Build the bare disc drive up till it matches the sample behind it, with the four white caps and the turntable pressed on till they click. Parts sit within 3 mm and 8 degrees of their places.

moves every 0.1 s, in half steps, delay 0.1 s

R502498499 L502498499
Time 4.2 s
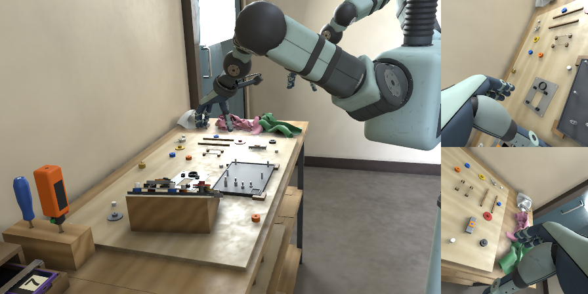C520 R568569578500600500426500568081t513490603i518589604m503590605r489590602e646491574 L494576502499600500574500433081t513510603i518411604m503411605r489410602e520509421

hold
Ri501500500r500491501
Rm501500500r500464495
Ri502500500m502500500r502446473
Rr502455456
Rr502478460
Rr501496477
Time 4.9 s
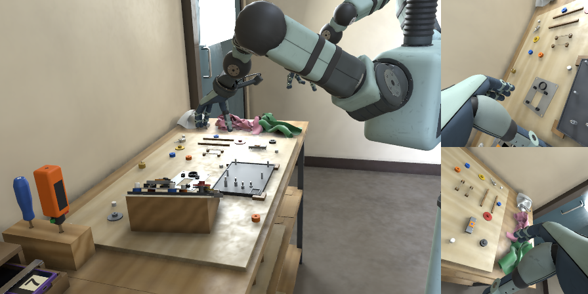C520 R568569578500600500426500568081t513490603i520589604m505590605r491534570e646491574 L494576502499600500574500433081t513510603i518411604m503411605r489410602e520509421

hold
Rr500501497
B500500503
Rr500500499 B501499511
B503499522
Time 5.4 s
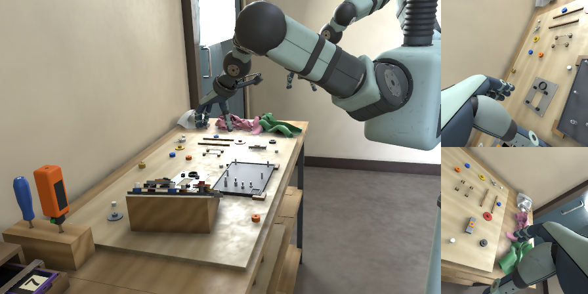C520 R567569578500600500426500567081t513489603i520589604m505590605r491534556e644491575 L494576501499600500575500434081t513510603i518411604m503411605r489410602e520509420

R502500499 B505498533
B506497543
B506497551
B507497559
B509496566
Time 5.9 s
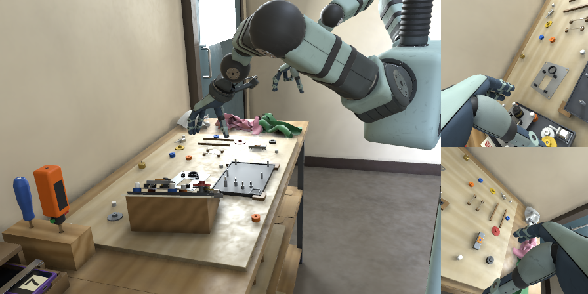C520 R551570570500600500417500555081t513489603i520589604m505590605r492534555e625491579 L490576484500600499584500446081t513510603i518411604m503411605r489410602e530509406

B510496572
B510496576
B510495579
B510495579
B510496579
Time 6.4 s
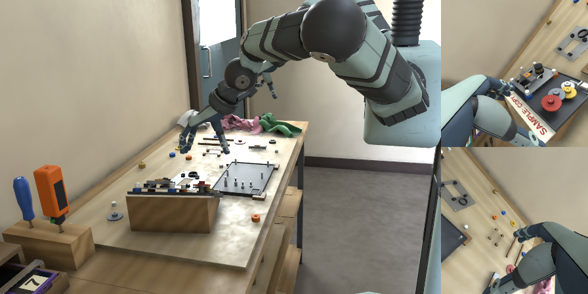C520 R524569550500600500405500530081t513489603i520589604m505590605r492534555e593491580 L489576450500600500596500471081t513510603i518411604m503411605r489410602e550509386

B510496578
B509496573
B509496567
B508496560
B507497553
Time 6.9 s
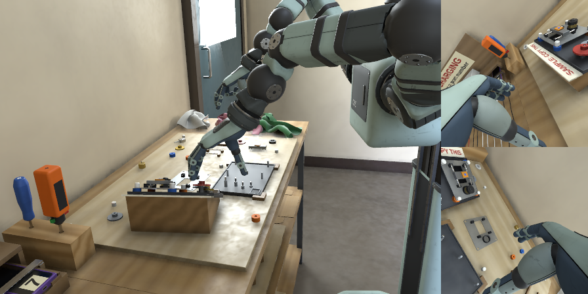C520 R505569524500600500400500503081t513489603i520589604m505590605r492534555e564491571 L499576418500600500600500498081t513510603i518411604m503411605r489410602e574509374

B506498544
B504498534
B503498524
L503498503 B502499512
hold
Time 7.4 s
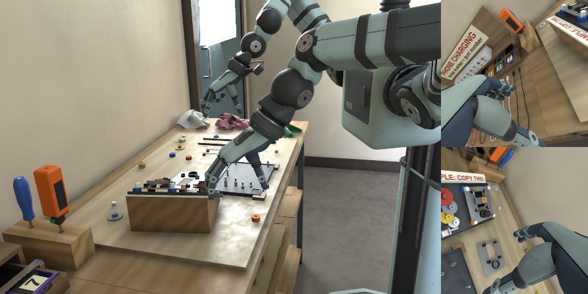C520 R498569510500600500401500489081t513489603i520589604m505590605r492534555e552491566 L506576404500600500599500512081t513510603i518411604m503411605r489410602e584509370

hold
hold
hold
hold
Le502478514
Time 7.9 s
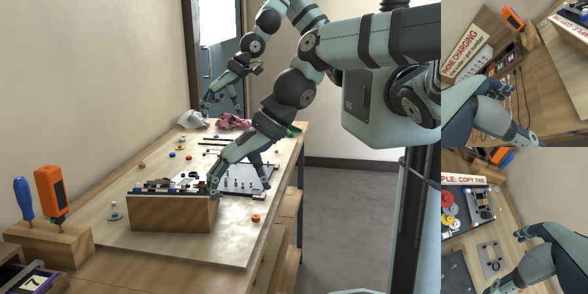C520 R498569510500600500401500489081t513489603i520589604m505590605r492534555e552491566 L506576404500600499599500512081t513510603i518411604m503411605r489410602e584509370

Le507456527
L503498503e508444537
Le506444544
Le503444549
Le499446555
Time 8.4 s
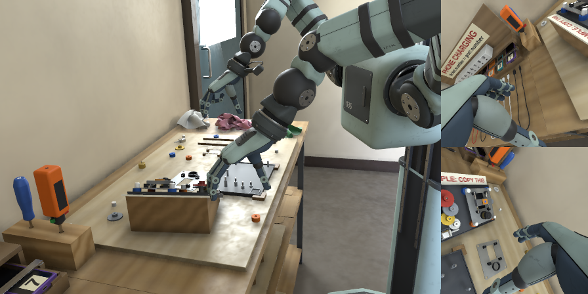C520 R498569510500600500401500489081t513489603i520589604m505590605r492534555e552491566 L506576404500600499599500512081t513510603i518411604m503411605r489410602e586495380

Le496450560
L503500501e493454563
Le490458568
Le485462572
L503498501502500499500e482468575
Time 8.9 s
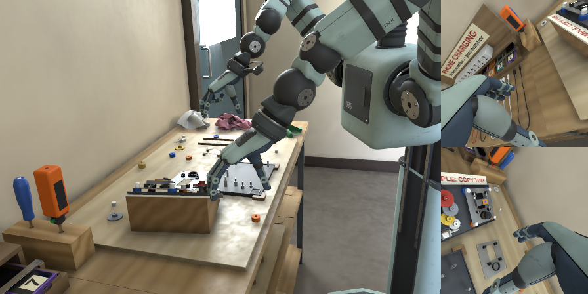C520 R498569510500600500401500489081t513489603i520589604m505590605r492534555e552491566 L506576404499600499599501512081t513510603i518411604m503411605r489410602e585483398

Le477474574
L503500501e474480577
Le472488578
Le470494577
L502498499e465500576
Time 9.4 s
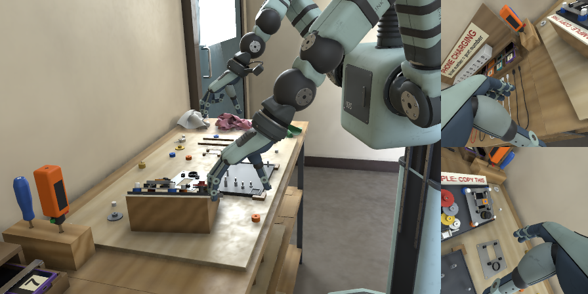C520 R498569510500600500401500489081t513489603i520589604m505590605r492534555e552491566 L506576404500600499599500511081t513510603i518411604m503411605r489410602e578478419

Le463506575
R499502509500498500500t500503501i500494501m500497500 L506498494e473508555
R491508524500492500500t500506501i500491501m500493500 L518494484e495502516
R483514545500486500500t500509501i500489501m500490500 L532488469
R473522567500480500500t500511501i500489500m500489500 L546484454
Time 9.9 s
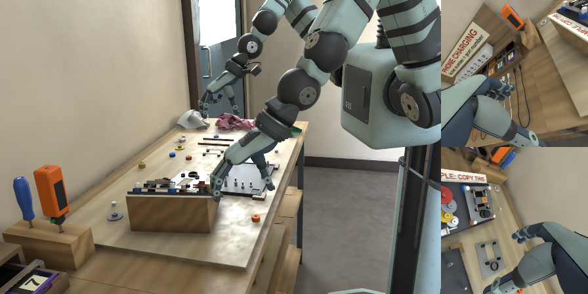C520 R496571515500600500401500484074t513495604i520580605m505583605r492534555e553494572 L509575401500600499599500511081t513510603i518411604m503411605r489410602e575478429

R465530582499476498500t500511500i500489500m500489500 L557486442e520492477
R460538592499474498500t500511500i500489500m500489500 L565490433e503500489
R459546595500472500500t500510500i500489500m500489500 L566496431e488506487
R458550591500472500500t500511500i500495500m500489500 L566504429e478512478
R462552585502474499500t500509500i500495500m500495500 L559510435e474514471
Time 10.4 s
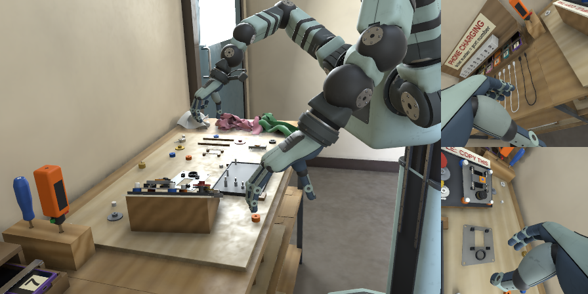C520 R485582539502600500408502461042t513511605i520564606m505567605r492534555e557513593 L526573383500600499599500511081t513510603i518411604m503411605r489410602e577478423

R464556585502474499500t500503500i500498500m500496500 L550512446502498499500e475516468
R463560583502474499500t500503500m500498500 L537510459e481514473
R465564582502476499500t500504499i500496499m500496499 L526508471e486512477
R469560575501478502500t500501500i500499500m500499500 L517506482e489508485
R473550561501482502500 L510502493
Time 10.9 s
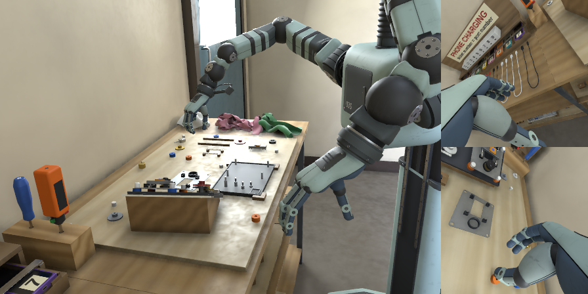C520 R475599562503600501419503441031t513517604i520560605m505561605r492534555e555524597 L535576373500600500599500512081t513510603i518411604m503411605r489410602e572481416

R481538546500486500500t500499500i500502500
R487526531500490500500
R493516517501494502500
R498506507
hold
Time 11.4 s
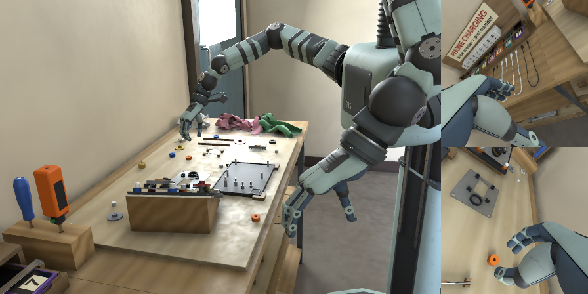C520 R472606570502600502425503434033t513517604i520562605m505562605r492534555e551527595 L535576373500600500599500512081t513510603i518411604m503411605r489410602e572481416

hold
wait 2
R503496497
L503498497
hold
hold
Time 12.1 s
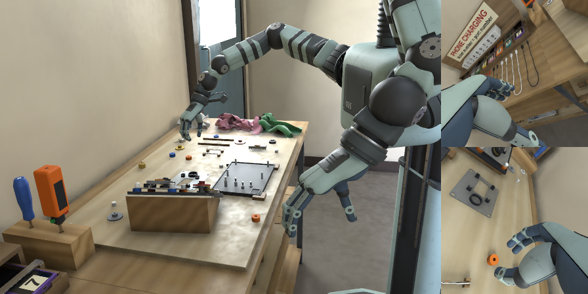C520 R472606569502600502424503435033t513517604i520562605m505562605r492534555e551527595 L535576373500600500599500512081t513510603i518411604m503411605r489410602e573481416

hold
R495514497
R486532496
R484542495
R484542495502498499500
R484540495
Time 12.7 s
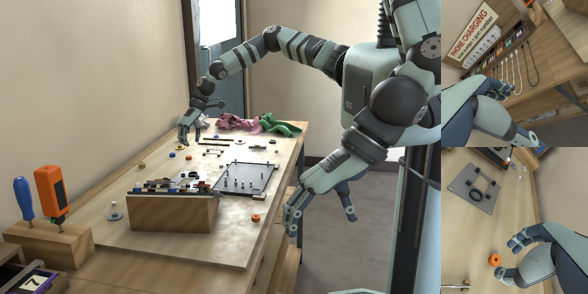C520 R469613569503600502425503434033t513517604i520562605m505562605r492534555e545530592 L535576373500600500599500512081t513510603i518411604m503411605r489410602e573481416

R484538495500500500500
R491530499
R500522500
R502518499
R502518499
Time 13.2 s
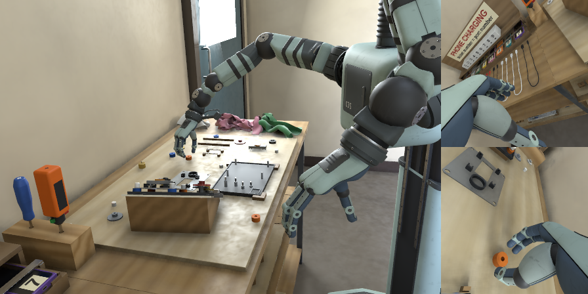C520 R466622568503600502425504434033t513517604i520562605m505562605r492534555e541535589 L535576373500600500599500512081t513510603i518411604m503411605r489410602e573481416

R502516499
R502514499
hold
hold
hold
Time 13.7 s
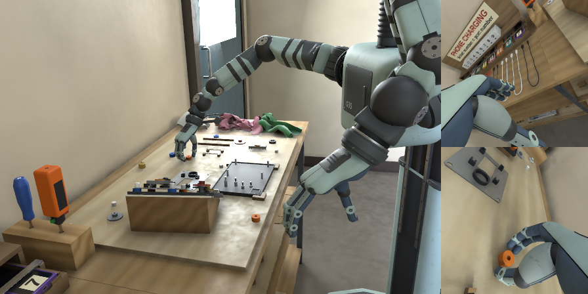C520 R465624568502600502425503434032t513517604i520561605m505561605r492534555e540536589 L536576373500600500599500512081t513510603i518411604m503411605r489410602e572481416

R504502501t500502500i500500501m500500501
R504498501t500505500i500497501m500496501
Ri500496500
Rt500504500i500494500m500495500
Rt500504500i500494500m500494499
Rt500504500m500494499
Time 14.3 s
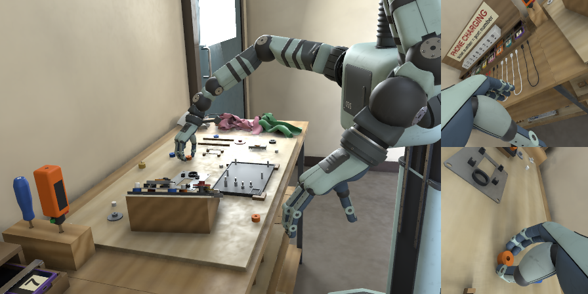C520 R465624568502600502425503434023t513521604i520557605m505558606r492534555e541536589 L535576373500600500599500512081t513510603i518411604m503411605r489410602e573481416

Rt500504500i500494500m500494500
Rt500504500i500494500m500495500
Rt500499500i500493499m500501500
Ri500494499m500501499
R504494501t500505499i500496499m500497499
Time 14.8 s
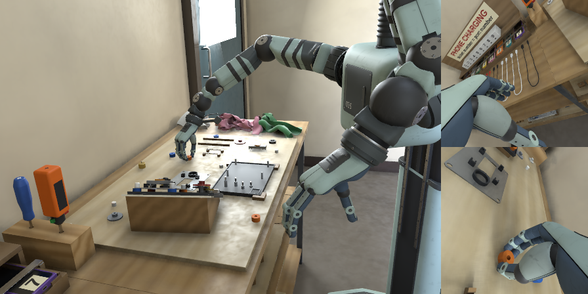C520 R466624568503600502425503434017t513523605i520552606m505553606r492534555e541536589 L535576373500600500599500512081t513510603i518411604m503411605r489410602e573481416

R503486501t501512497i499496498m500494498r500500498
R500474500t501514496i499496498m500493498
R501470497t501510498i499497499m500496499r500500497
R503470497i499496499
R502474499t501508498m500495498r500500498
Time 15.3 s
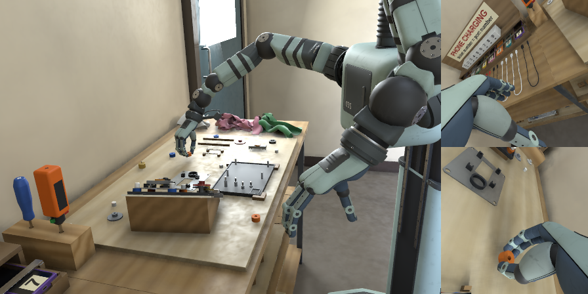C520 R466619568503600502425504434014t513525604i520551606m505552605r492534553e542533590 L535576373500600500599500512081t513510603i518411604m503411605r489410602e573481416

R500482500r500500498
R502494499
Rr500500498
hold
R506496498
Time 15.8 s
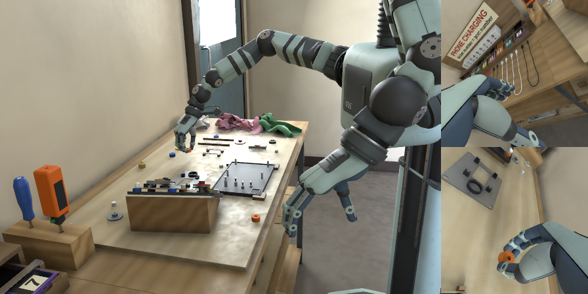C520 R466617568503600502425504434014t513525604i520551606m506552605r492534550e542532590 L535576373500600500599500512081t513510603i518411604m503411605r489410602e573481416

R520492491500494500500r500501498
R538486482500486500500e522490516
R564480469500476500500e535484525
R582474461500470500500e545482530
R595472457500466500500r500501499e552484532
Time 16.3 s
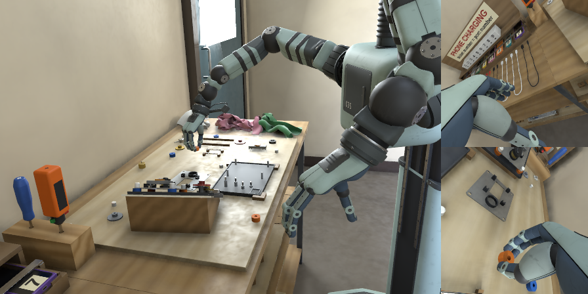C520 R478613562502600503436503423014t513525604i520551606m506552605r492535548e550528595 L535576373500600500599500512081t513510603i518411604m503411605r489410602e573481416

R601476453500464500500t500510497i499495498m499494498e551490530
R602482453500462500500t501511497i499494498r500501499
R604488452500462500500t501512496
R604496452500462500500r500501500
R604502452500462500500
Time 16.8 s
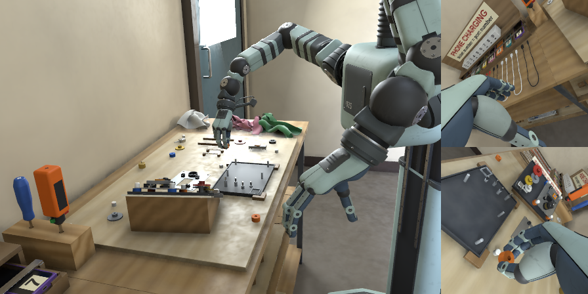C520 R505609549500600503466503406013t513525604i520551605m505552605r492536547e564528603 L535576373500600500599500512081t513510603i518411604m503411605r489410602e572481416

R602508453499462498500m500494497
R601510453499462498500e518522511
R586510460500468500500e513520508
R568508470498476501500e510510505
R550510478497482499500e501502502
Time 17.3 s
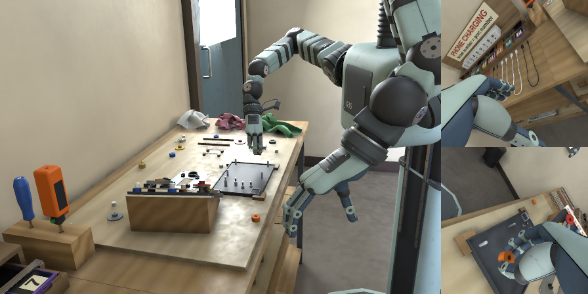C520 R529612538499600503496503400013t513525604i520551605m505551605r492536547e570533606 L535576373500600500599500512081t513510603i518411604m503411605r489410602e572481416

R535510485499488498500e496500499
R518506492
hold
Rt500511497
hold
hold
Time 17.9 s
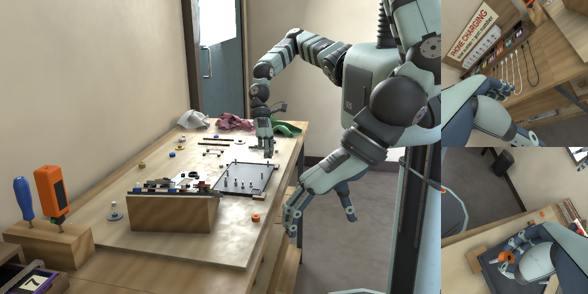C520 R533613536500600502502502400013t513525604i520551605m505551605r492536547e569533606 L535576373500600500599500512081t513510603i518411604m503411605r489410602e572481416

hold
hold
R503500501
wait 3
R502504499
R503510501
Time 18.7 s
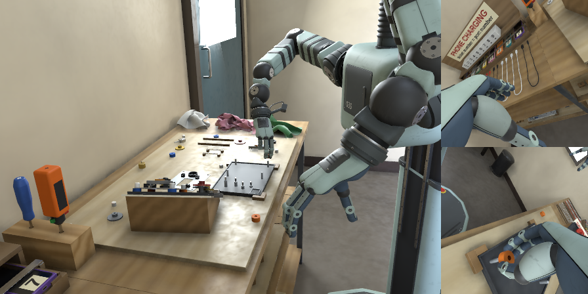C520 R533614536500600502502502400013t513525604i520551605m505551605r492536547e569534606 L535576373500600500599500512081t513510603i518411604m503411605r489410602e573481416

R505512503
R504512501
R501510497
R499508496
R501506497
